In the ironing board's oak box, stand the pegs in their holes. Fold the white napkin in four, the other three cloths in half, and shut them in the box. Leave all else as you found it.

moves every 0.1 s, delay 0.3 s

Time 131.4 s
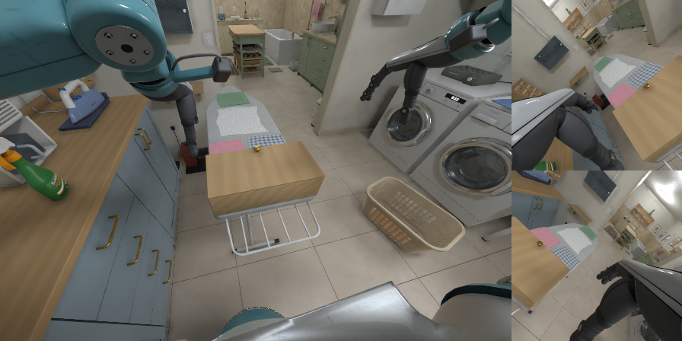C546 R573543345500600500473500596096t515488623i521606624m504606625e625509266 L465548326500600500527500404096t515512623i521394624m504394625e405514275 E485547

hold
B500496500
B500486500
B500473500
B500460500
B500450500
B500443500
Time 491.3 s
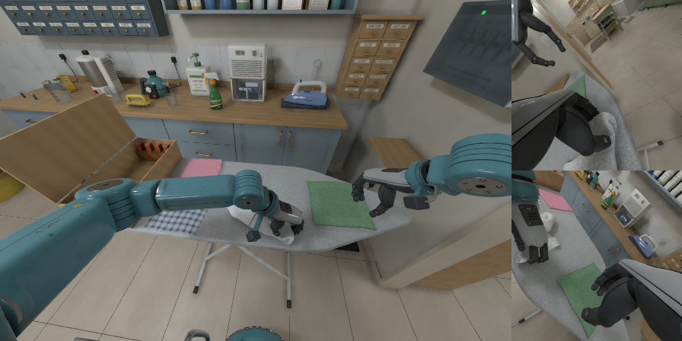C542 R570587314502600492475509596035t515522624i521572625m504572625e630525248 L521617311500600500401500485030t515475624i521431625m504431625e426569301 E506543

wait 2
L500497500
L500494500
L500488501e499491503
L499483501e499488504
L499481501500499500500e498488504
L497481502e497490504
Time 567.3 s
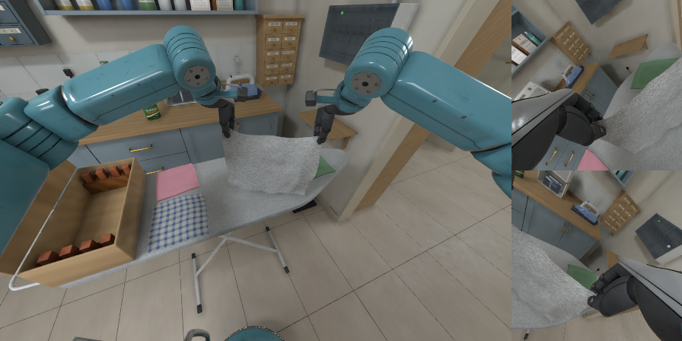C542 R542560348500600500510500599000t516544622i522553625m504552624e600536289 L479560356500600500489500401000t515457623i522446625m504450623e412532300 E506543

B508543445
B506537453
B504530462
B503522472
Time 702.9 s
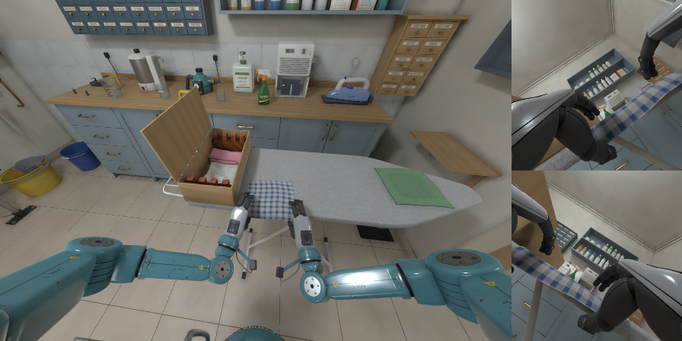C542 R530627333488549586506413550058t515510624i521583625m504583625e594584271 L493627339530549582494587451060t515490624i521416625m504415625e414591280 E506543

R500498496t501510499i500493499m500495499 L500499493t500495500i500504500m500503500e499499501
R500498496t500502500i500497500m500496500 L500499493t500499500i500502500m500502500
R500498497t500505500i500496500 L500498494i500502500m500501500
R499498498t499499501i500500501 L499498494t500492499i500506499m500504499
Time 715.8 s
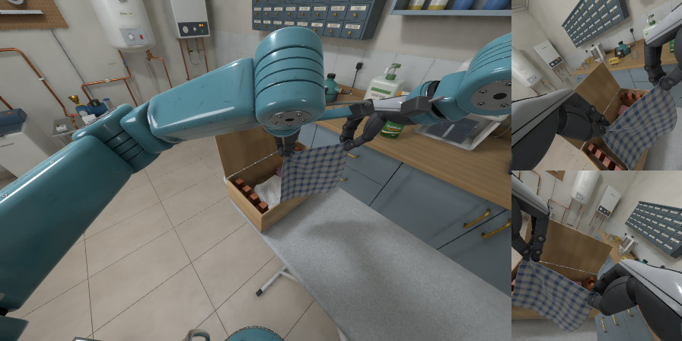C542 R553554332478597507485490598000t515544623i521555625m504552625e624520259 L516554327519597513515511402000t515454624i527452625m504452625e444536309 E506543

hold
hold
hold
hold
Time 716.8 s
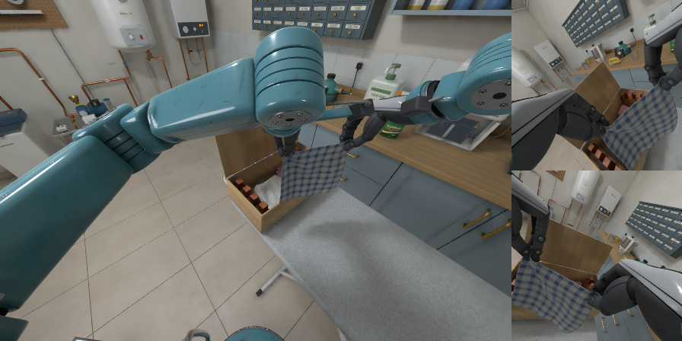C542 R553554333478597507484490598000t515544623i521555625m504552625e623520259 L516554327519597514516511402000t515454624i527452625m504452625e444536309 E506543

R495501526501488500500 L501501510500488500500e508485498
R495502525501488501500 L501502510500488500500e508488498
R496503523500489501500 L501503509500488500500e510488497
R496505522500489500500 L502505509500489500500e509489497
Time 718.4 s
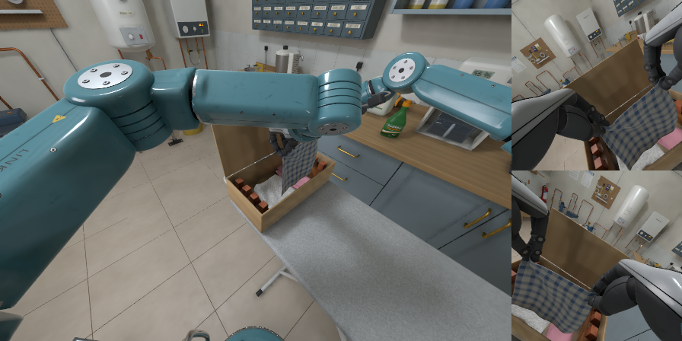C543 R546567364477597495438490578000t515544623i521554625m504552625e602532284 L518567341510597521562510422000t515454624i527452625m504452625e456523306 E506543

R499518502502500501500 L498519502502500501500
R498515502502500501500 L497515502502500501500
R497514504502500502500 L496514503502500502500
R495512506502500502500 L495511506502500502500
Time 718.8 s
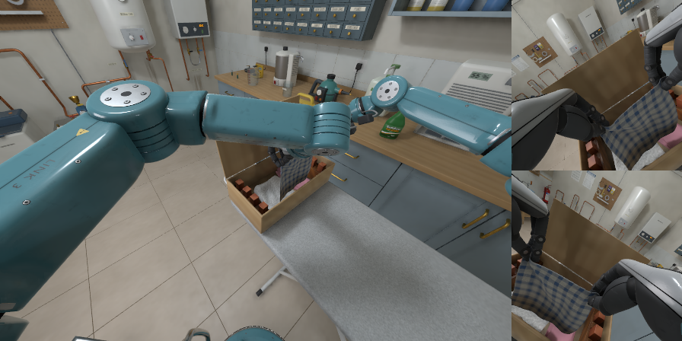C542 R546576365476597496437488577000t515544623i521554625m504552625e602536285 L517576342509597523563512423000t515454624i527452625m504452625e457527307 E506543

R494510507502500502500 L495510507502500502500
R493508507502500502500 L494508508502500502500
R493509508503500502500 L493509508502500502500
R493509509503500502500 L493509509503500502500
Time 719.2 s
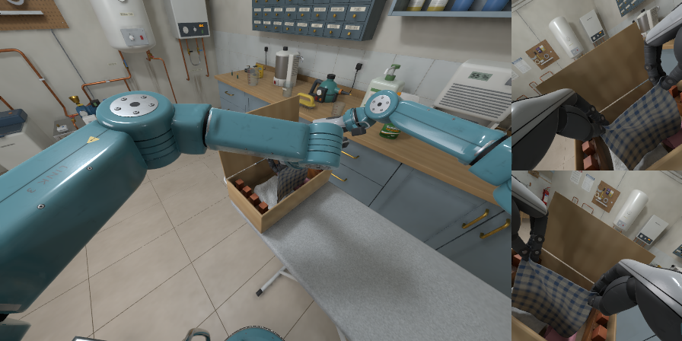C542 R544582367474596499437484576000t515544623i521554625m504552625e601541285 L515582344506596526563517424000t515454624i527452625m504452625e457531307 E506543

R493510509503500502500 L493510509503500502500
R493509509503500502500 L492510509503500502500
R492510509503500502500 L492510509503500502500
R492510510503500502500 L492510509503500502500
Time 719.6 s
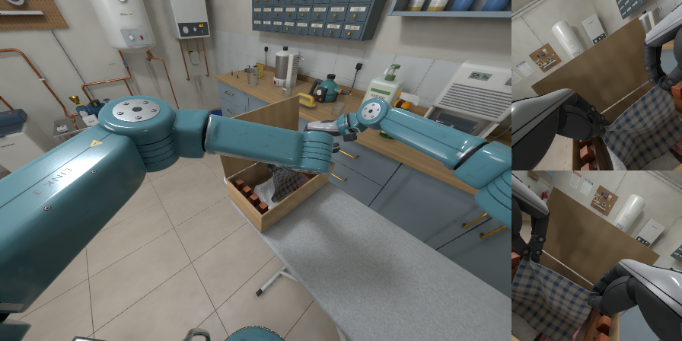C542 R541586371471596503438479575000t515544623i521554625m504552625e598545287 L513586348503596529562521425000t515454624i527452625m504452625e456533308 E506543

R492510509503500502500 L492510509503500503500
R493509509503500503500 L492509509503500503500
R493509509503500503500 L493508509503500502500
R493509509503501502500 L493508509502500502500
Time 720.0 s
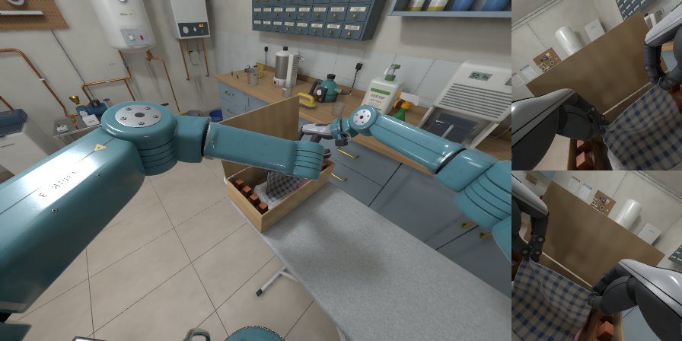C542 R538590375468595507438474574000t515544623i521554625m504552625e593549289 L509590352500594533561526426000t515454624i527452625m504452625e455535308 E506543

R492508508503501502500 L493509508502500502500
R494508508502500502500 L493509508503500502500
R494508508502500502500e490507505 L494508508503500502500
R494508508503500502500e490507506 L494508508503500502500
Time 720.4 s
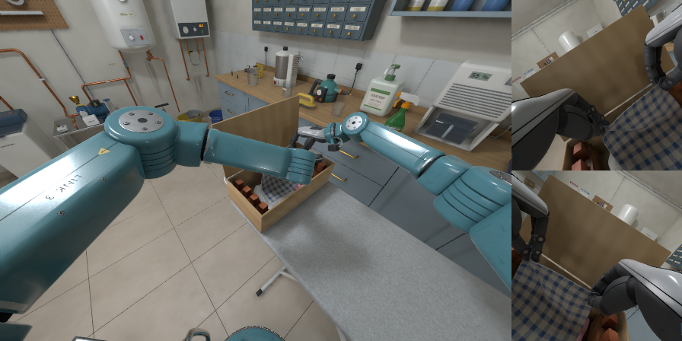C542 R534594379465593511440469574000t515544623i521554625m504552625e589553290 L506594356497593537560531427000t515454624i527452625m504452625e454537308 E506543

R494508508503500502500 L494507508502500502500
R495505506 L495505506502500501500
R497504503 L497504503501500501500
R499501502501500500500
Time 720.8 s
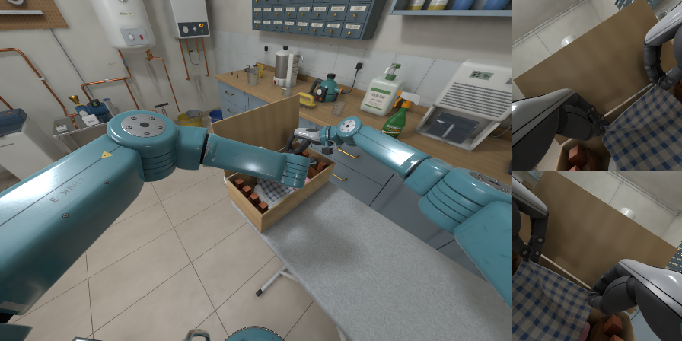C542 R531596382462591514441464572000t515544623i521554625m504552625e584555292 L503596359494591541559536428000t515454624i527452625m504452625e453539308 E506543

hold
R500500500
hold
hold
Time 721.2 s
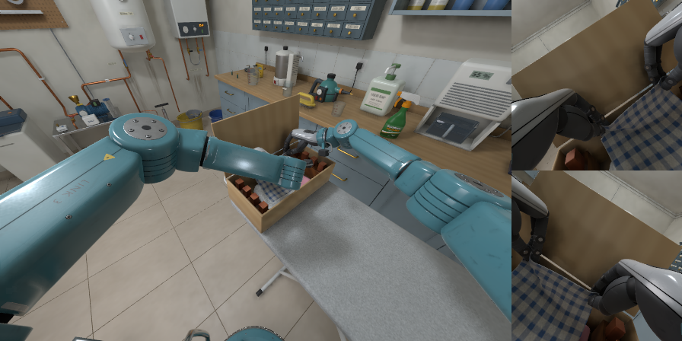C542 R530597384461591515441463572000t515544623i521554625m504552625e582556292 L502597360493591541559537428000t515454624i527452625m504452625e453539308 E506543

L500500500
hold
L500500499
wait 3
R501501499 L501501499
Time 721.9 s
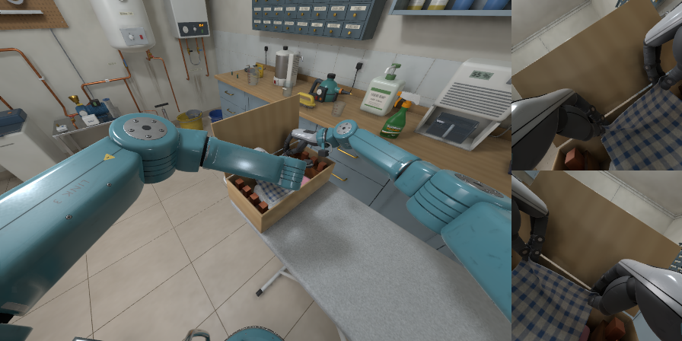C542 R530597384461591515441463572000t515544623i521554625m504552625e582556292 L502597360493591541559537428000t515454624i527452625m504452625e453539308 E506543

R502502498 L502502498
R504503495 L504503496
R505504494 L505504494
R506505493 L506505493
R506506492 L506505492
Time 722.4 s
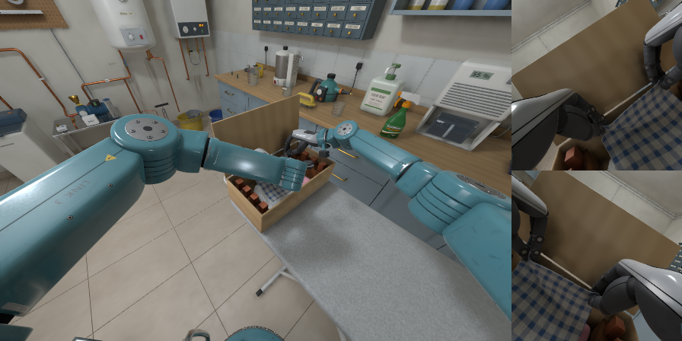C542 R531598383461591515441463572000t515544623i521554625m504552625e583556292 L502598359493591541559537428000t515454624i527452625m504452625e454540308 E506543

R506506492499500500500 L506506492e503510499
R506507492 L507507492499500499500e502513499
R507509493498500499500 L506509493498500499500e502513498
R507509493497500498500 L506508493498500498500e501512498
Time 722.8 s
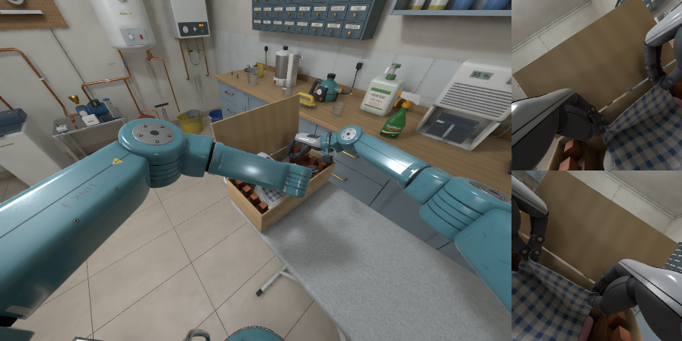C542 R534600380461591515441463572000t515544623i521554625m504552625e589558289 L505600356493591542559537428000t515454624i527452625m504452625e456542308 E506543

R506509492497500497500 L506510492497500498500e500514498
R506510492497500497500 L506510492497500497500e500516498
R506510493497500498500 L506510493497500497500e500516497
R506510493497499498500 L506510493497500497500e500514497
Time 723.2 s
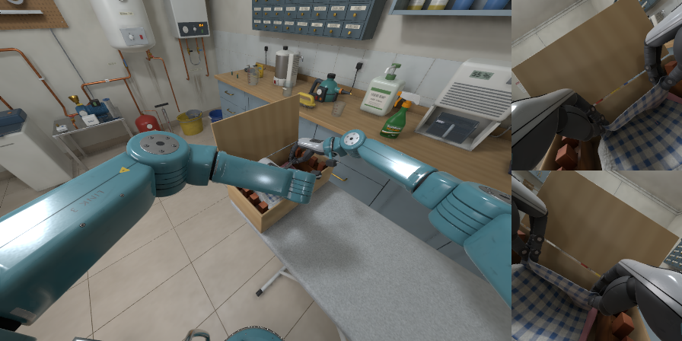C542 R536604376463592512440467573000t515544623i521554625m504552625e592558287 L508604353495592538560533427000t515454624i527452625m504452625e457548307 E506543

R505510494496499497500 L505511494496500497500e499513497
R504510496496500496500 L504511495496500497500e498512497
R503510496496500496500 L503510497496500497500
R503510496496500497500 L503510496496500497500
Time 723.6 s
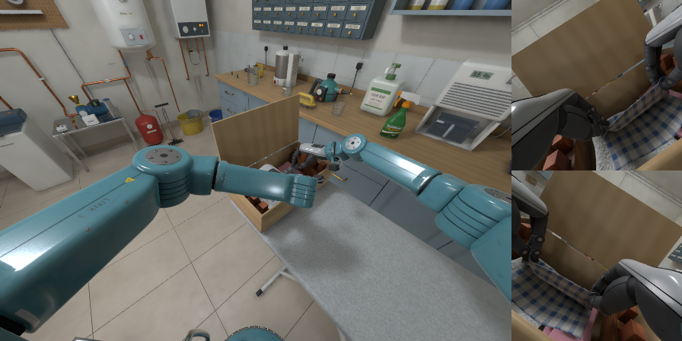C542 R539609373467594507439473574000t515544623i521554625m504552625e593559287 L511608349499594534561527426000t515454624i527452625m504452625e456554306 E506543

R503510496496500497500 L503510496496500497500
R503510497496500497500 L503510496496500497500e498501500
R502507498497500497500 L502507498497501497500e499499501
R501505498498500498500 L501504499e499498501
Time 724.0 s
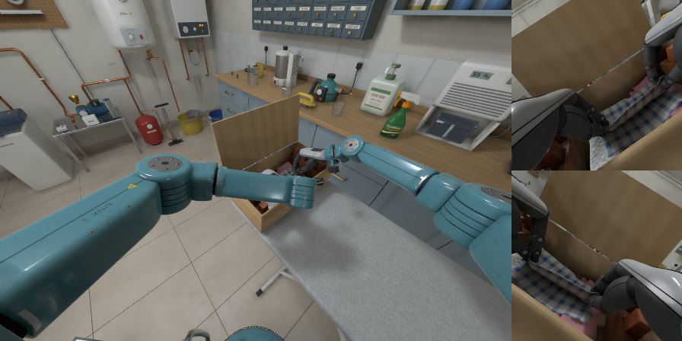C542 R541613371472596502438480576000t515544623i521554625m504552625e592558287 L512613348503596528562520424000t515454624i527452625m504452625e456558305 E506543

L500503499499500499500e500501500
hold
hold
hold
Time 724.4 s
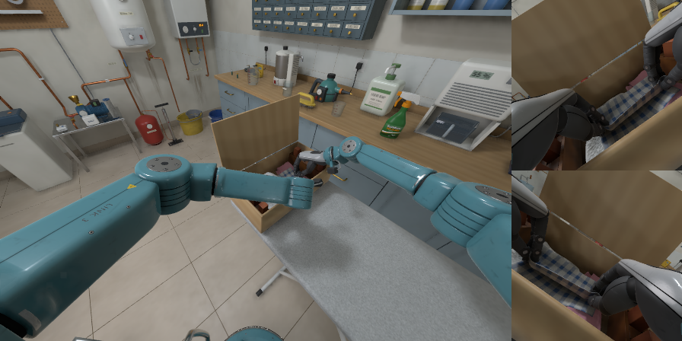C542 R541615370474597499437484576000t515544623i521554625m504552625e591558288 L513615347506596525562516424000t515454624i527452625m504452625e456557305 E506543

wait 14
Lt502484493
Rt501509496i499491496m500498498 L500499500t502490495i493508496m500503498
R500499500499500499500t501500500i500498499m500502500 Lt501498499i494502499m500500499
Rt500490501i500505500m500508500 L500499500499500499500t500510501i496494500m500492500
Rt500492502i500503501m500505501 Lt502507501i498498499m500495500
R500500501499500499500t500488502i500508501m500509501 L500500500499500499500t503514502i498492499m500491500
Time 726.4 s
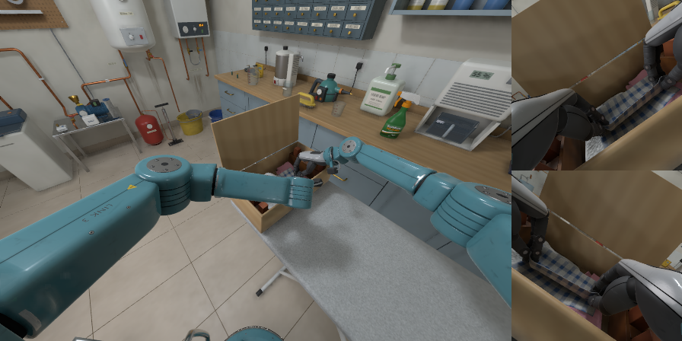C542 R541615370474597499437484576000t515544623i521555625m504552625e591558288 L513615347506597525563515424000t514453623i524450626m504451625e456558305 E506543

R500499500498500499500t500495501i500503501m500503501 L500499500498500499500t502508501i498496499m500497500
R500498500497500498500t500494500i500506500m500506500 L500499500498500498500t500509500i499492500m500493500
R501498499497500498500t500499500i500501500m500501500 L501498500497500498500t500502500i500497501m500497501
R501497499497500497500t500496500i500504500m500504500 L501497499497500497500t499506500i501493501m500493501
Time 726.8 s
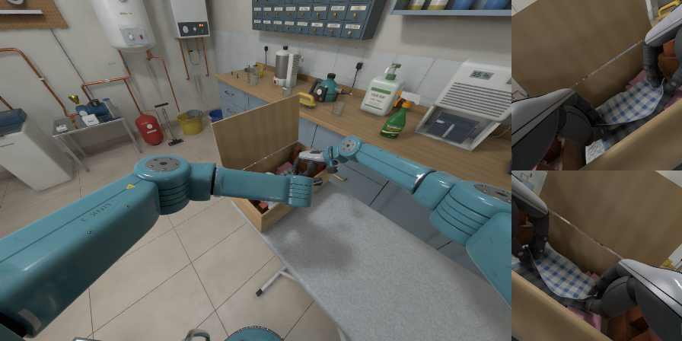C542 R541615370476597497437487576012t515533625i521560626m504561625e590557288 L513615347508597523563513423005t515463624i521444625m504443625e455557305 E506543

R502495498497500497500t500499500i500501500m500501500 L501495499497500497500t500502500i501497500m500497500
R501493499497500497500t500497500i500502500m500503500 L501493498497500497500t500504500i500496500m500496500
R501492498496500498500t500499500m500501500 L502491498497500497500t500501500i500499500m500499500
R502491498497500498500t500498500i500502500m500502500 L502491498497500498500t500502500i500498500m500498500
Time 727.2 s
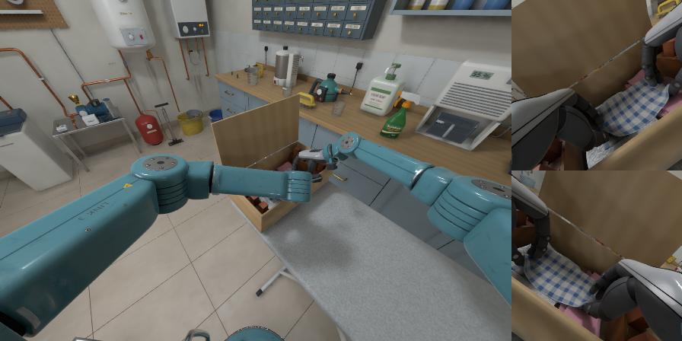C542 R542614370479597493437491577018t515530625i521563626m504563626e589556289 L513614346511597520563509423015t515468624i521438626m504438626e454557305 E506543

R502489498497500498500 L501490498497500498500t500502500m500498500
R502485497498500498500 L501485498
R501480498t500499500 L501480498499500499500i500499500
R502476498e508483499 L502476498t500501500
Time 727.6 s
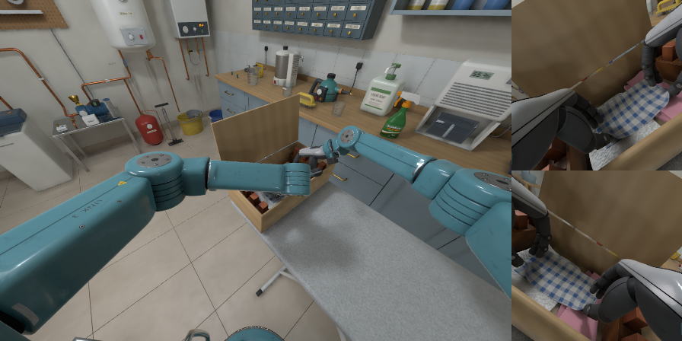C542 R543611369482598489436497577022t515528625i521565626m504566626e589553290 L514611345515598516563503423022t515471624i521435625m504435625e452556306 E506543

R502474498t500499500i500501500m500501500 L502475497499500500500i500499500m500499500
R503474496500501500500 L502474496e501484503
R504475494 L502474495500502501500t500501500i500499500e500483503
R508474491500503499500 L501474492500503501500e499479503
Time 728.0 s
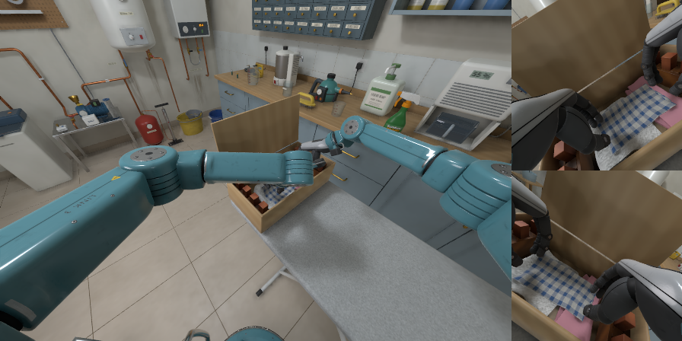C542 R544602368484598487437500577024t515527625i521566626m504567626e592545290 L515602344516598514564500423025t515473624i521433625m504433626e451551307 E506543

R510474488500504499500t501499500 L500474489499504501500t500501500e497475503
R511474486501505499500 L500474487499505501500e497472502
R512475486501505499500 L500475486499505502500e497471501
R515478483501506498500 L500478485498506502500e497472500
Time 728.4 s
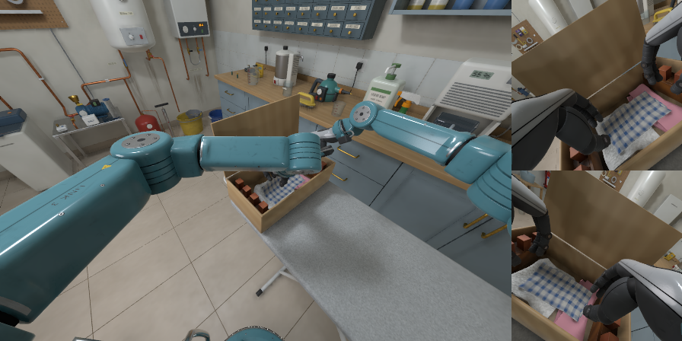C542 R545592366484598488438500579026t515527625i521567626m504568626e597541288 L516592342516598513562500421027t515474624i521432625m504432626e451545308 E506543

R518483480501507498500 L499483483498507502500e497473499
R521487477501509498500 L499487481498509503500e494477499
R523492474501510497500 L499491480498510503500e496478498
R523494473501510497500 L499494480498510503500e496477497
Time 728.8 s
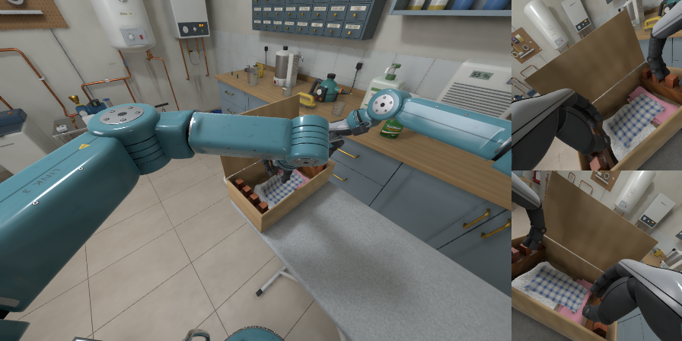C542 R552581358486599491446500584027t515526625i521567626m504568626e609532279 L515581335514598510554500416027t515474624i521432625m504432626e449531309 E506543

R521493475501509497500 L498494482499509503500e498477496
R517496481500507498500 L499495486499507502500e499485497
R511497489500504499500 L499497492499505501500e497494499
R505499495 L499499497
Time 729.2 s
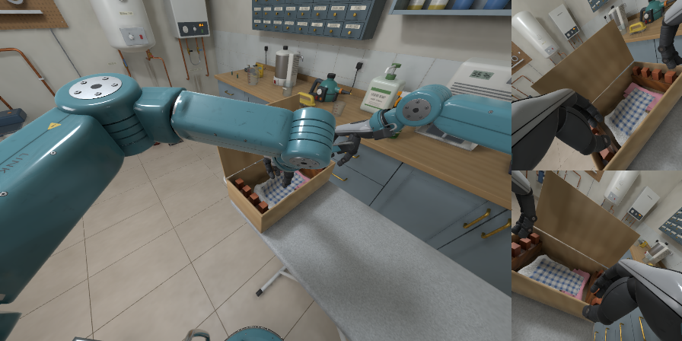C542 R562577348489599495459500591027t515526625i521567626m504568626e620529267 L515577326511599506542501409027t515474624i521432625m504432626e448521307 E506543

L500500499
hold
hold
B499500499
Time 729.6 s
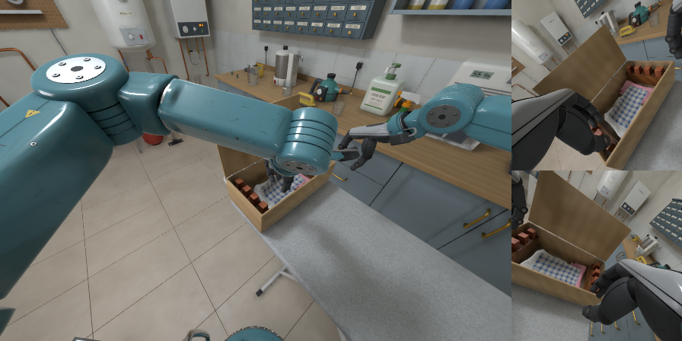C542 R566576343490599496463500593027t515526625i521567626m504568626e622528264 L514576323510599504536500407027t515474624i521432625m504432626e447519307 E506543

B496500494
B491498484
B483497472
B476496461
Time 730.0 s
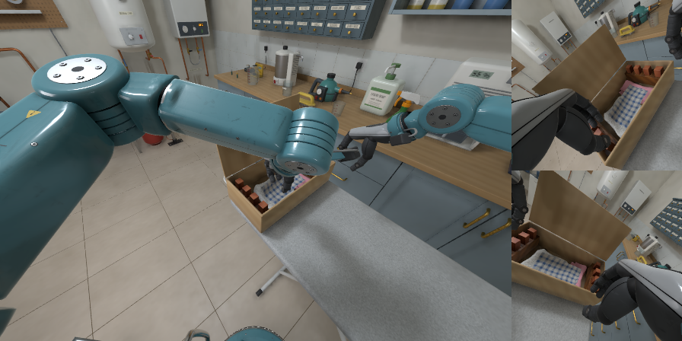C543 R566576343490599496463500593027t515526625i521567626m504568626e622528263 L514576323510599504536500407027t515474624i521432625m504432626e447519307 E506543

B470495451
B465495443
B461494436
B458494430
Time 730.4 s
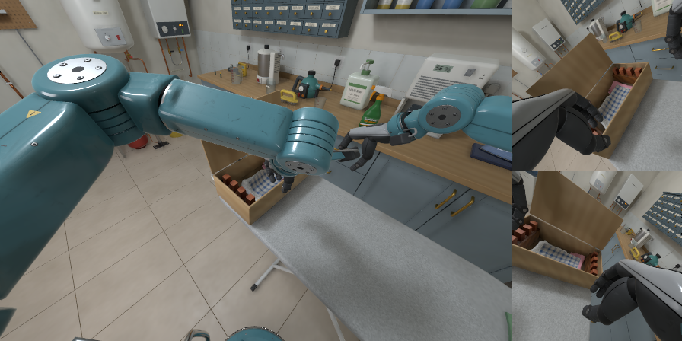C542 R566576343490599496463500593027t515526625i521567626m504568626e622528264 L514576323510599504536500407027t515474624i521432625m504432626e447519307 E506543

B455494426
B454494424
L499500499500500500500 B454494424
L499500500 B455494426
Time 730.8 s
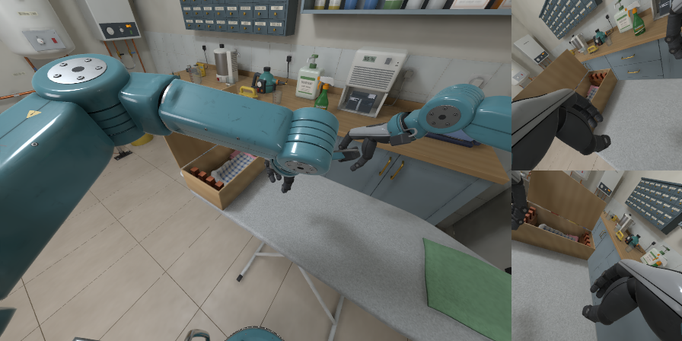C542 R566576343490599496463500593027t515526625i521567626m504568626e622528264 L514576323510599504536500407027t515474624i521432625m504432626e447519307 E506543

B457494430
B460495435
B465495441
B470496449
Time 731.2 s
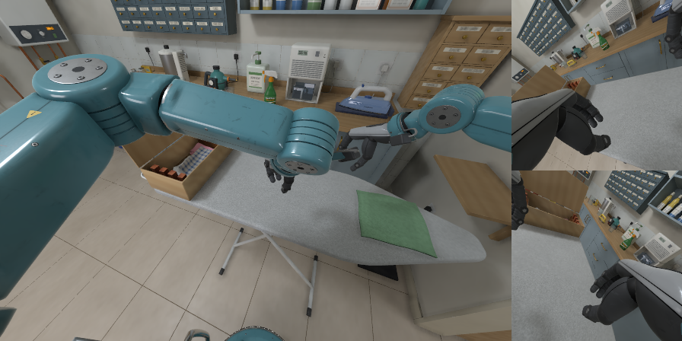C542 R566576343490599496463500593027t515526625i521567626m504568626e622528264 L514576323510599504536500407027t515474624i521432625m504432626e447519307 E506543

B475496459
B481497469
B489498480
B496499492
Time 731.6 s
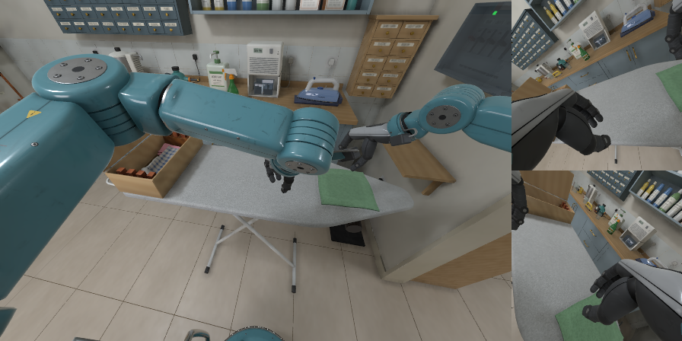C542 R566576343490599496463500593027t515526625i521567626m504568626e622528264 L514576323510599504536500407027t515474624i521432625m504432626e447519307 E506543

hold
hold
hold
hold
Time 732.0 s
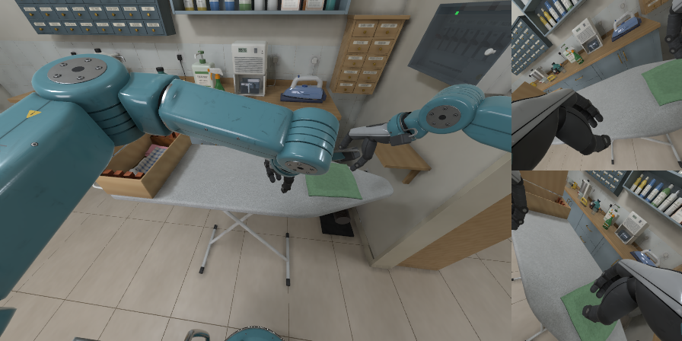C542 R566576343490599496463500593027t515526625i521567626m504568626e622528264 L514576323510599504536500407027t515474624i521432625m504432626e447519307 E506543

hold
hold
R499505503499502499500 L498500501t500501500i500499500m500499500
R497510506498505499500t500502500i500498500m500499500 L496501501501501500500
R494519511497509497500 L492502502501502500500
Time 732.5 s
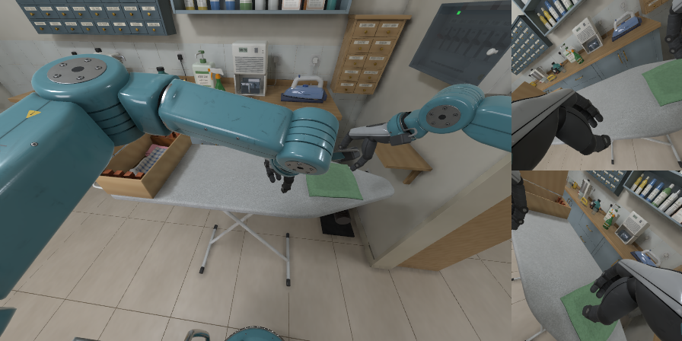C542 R566576343490599496463500593027t515526625i521567626m504568626e622528264 L514576323510599504536500407027t515474624i521432625m504432626e447519307 E506543

R493527516496512496500t500503500i500497500m500497500 L489503503501502500500t500501500i500499500m500499500
R491532518495514495500t500505499i500495499m500498499 L487503504501502500500
R491534519494515495500t500502500i500497500m500497500 L486504504502503500500
R491533520495515495500t500503499i500496499 L486504503502503500500
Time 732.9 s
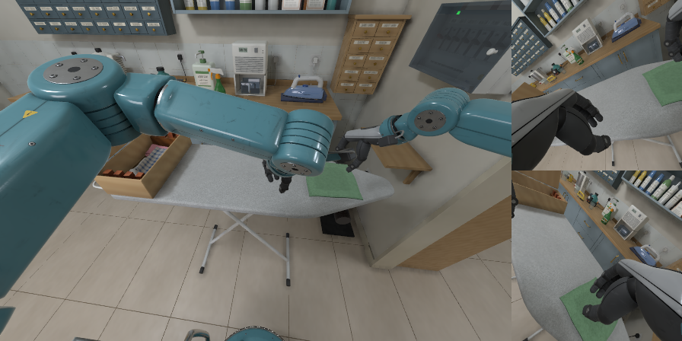C542 R564580346492599494470503595024t516527625i521566626m504567626e620529267 L513576324510599505535501406029t515475624i521431625m504432626e445519307 E506543

R491533519495514495500t500507498i500494498m501497499e471506526 L486503503502503500500t500501500i500499500m500499500
R492531517496512496500t499500500i500499500m500499500 L486503504501503500500
R493528515496510497500t500503499i500497499m500498499 L486503504501503500500t500501500
R494526511497507498500t500498501i500502501m500499500 L487504503502502500500
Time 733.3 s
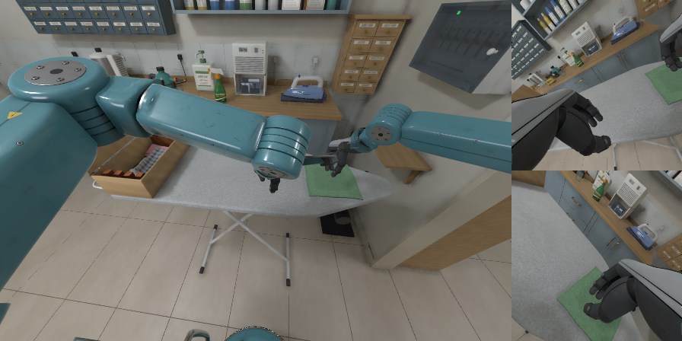C542 R561594353497599487491513599017t516530624i521562626m504564625e610532279 L507578325510599507531503405030t515475624i521431625m504431626e439520308 E506543

R495523508497504500500i500499500 L487503504502502500500t500501500i500499500m501499500
R496521506498503500500t500505499i500497499m500498500 L486503504502503500500
R495520506498503500500t500502501i500500501m500498501 L486503504502503500500t501502500m500499500
R495520506498503500500t500503500i500499500m500499500 L486504503502502500500e484498497
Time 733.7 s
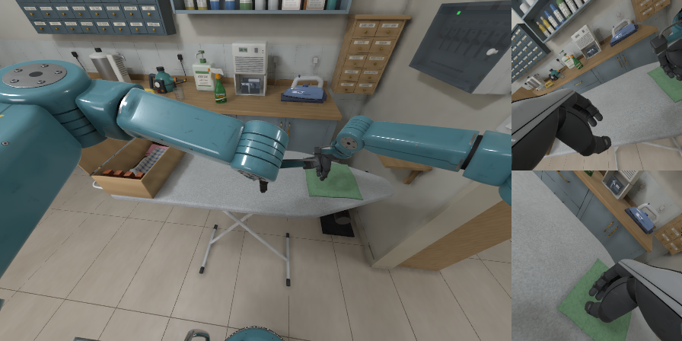C542 R558606360499598481507519598012t515534623i521559625m504562625e599536287 L501579327511599509528506404032t515476624i521430625m504430626e432521307 E506543

R496519506498502500500t500498501i500502501m500499500 L486504503501503501500i500499500m500499500
R498513504499501500500t500499500 L487503504501503501500
R499508501 L487503504502503500500
R500505500 L486504503502502500500
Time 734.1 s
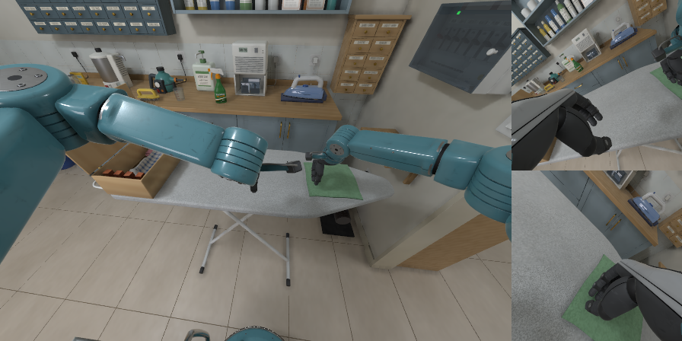C542 R556615362498597477511523597009t515535624i521558625m504560625e593542290 L495581328511599511524508403034t515478624i521429625m504429626e425521306 E506543

R500505500 L486504503502502500500t500501500i500499500m500499500
R500504500 L486504504501503500500
R500504500 L486504504501503500500
R498503499 L486503504502503500500t500501500
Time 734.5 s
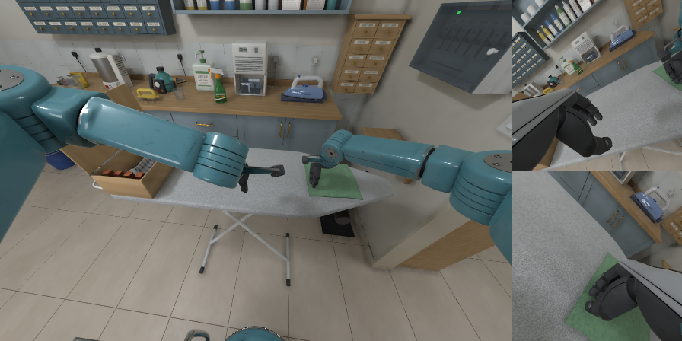C542 R555619363497597476512524596010t515534624i521559625m504560625e590544291 L489582330511599513520511403035t515478624i521428626m504428626e418522305 E506543

R495502498 L487503503502503500500t500501500i500499500m500499500
R489502495 L487504504502502500500
R483502493m500500501e494496503 L486504504502502500500t500501500
R480502493i501502500 L485504503502503500500
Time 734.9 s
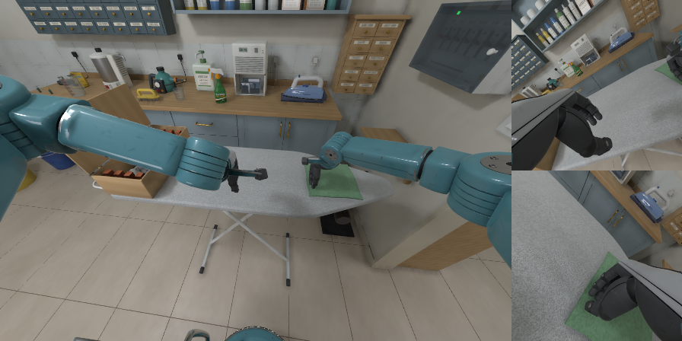C542 R555620363497597477512523596009t515534624i521558625m504559625e590545291 L483583332512598515515513402037t515479624i521427626m504427626e409524302 E506543

R479502492 L486504503502503500500t500501500i500499500m500499500
R481502492 L486505503501502500500t500501500e486502492
R481502492m500501501 L487505504501503500500t500502500i500499500m500499500e486502491
R481502493 L487504504502503500500e484502490
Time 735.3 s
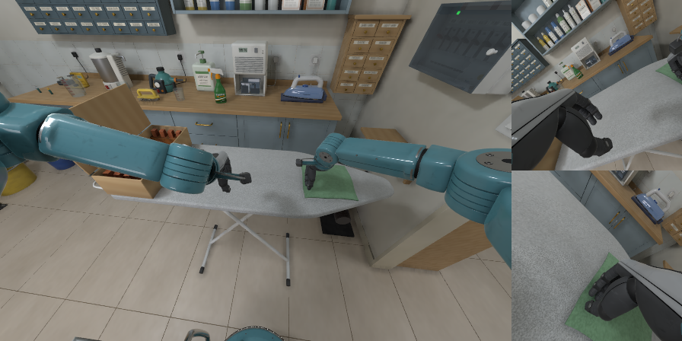C542 R549621361498597477512523597009t515534624i521559625m504559625e588544292 L477585333512598518511516402039t515480624i521426626m504426626e402526298 E506543

R480502492i500502501 L486504503502502500500i500499500m500499499
R481502492 L486506502502502500500t500501500
R481502492m500501500 L486506503502503500500t500501500i500498500m500498500
R480502493 L486505504502503500500t500501500
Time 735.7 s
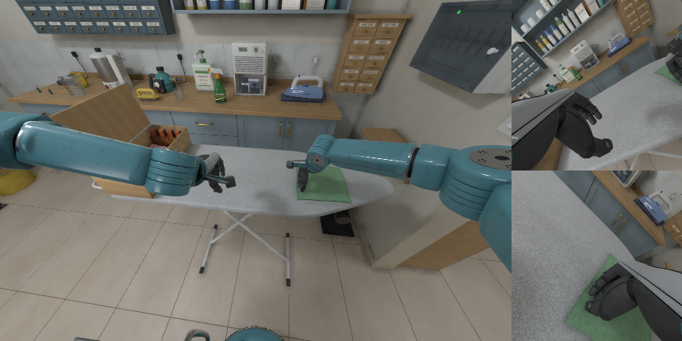C542 R541621358498597477512523596010t515534624i521559625m504559626e585544293 L471588335513597520507519402041t515481624i521425626m504425626e395527294 E506543

R480502492i500501501 L486505503501502500500t500502500m500498500
R480502492 L487505503501502499500
R481503492 L487505503502503499500t500502500i500499500m500499500
R480503492 L486506503502503500500
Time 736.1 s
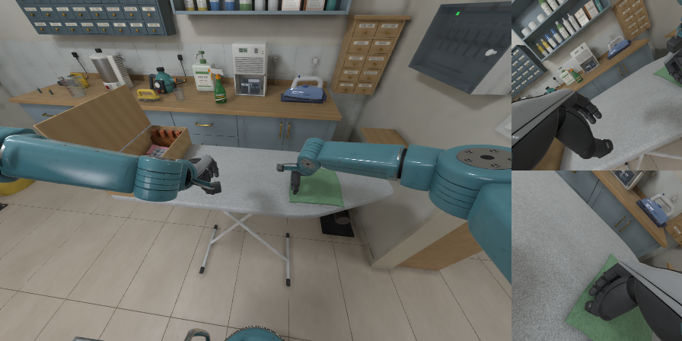C542 R534621356498597477512523597010t515534624i521560625m504559625e582544294 L466590336514597521503521402044t515482624i522424626m504424625e389530290 E506543

R480502492 L486506503502502500500i500498500m500499500
R480503492i501500500 L486506503502502500500
R480503492 L486506503502503500500t500502500m500498500
R480502491e489499504 L486505503502503500500m500499500
